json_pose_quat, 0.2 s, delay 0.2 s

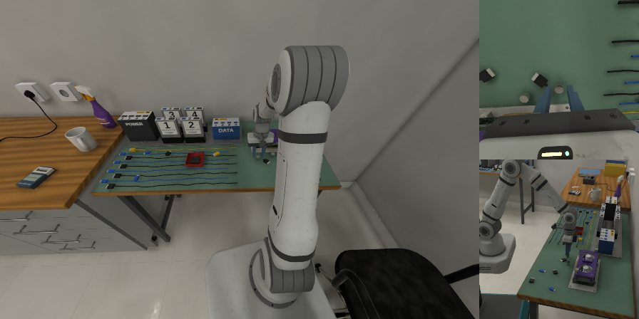R 522 -93 38, 0 0 -100, 19 98 0, 31. Camera 1 131 590, 67 -17 -72, -24 -97 0
{"arm": {"position": [0.522, -0.093, 0.038], "rotation": [0.002, 0.094, 0.996, -0.001], "gripper": 0.031}}

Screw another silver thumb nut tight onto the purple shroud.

{"arm": {"position": [0.522, -0.093, 0.025]}}
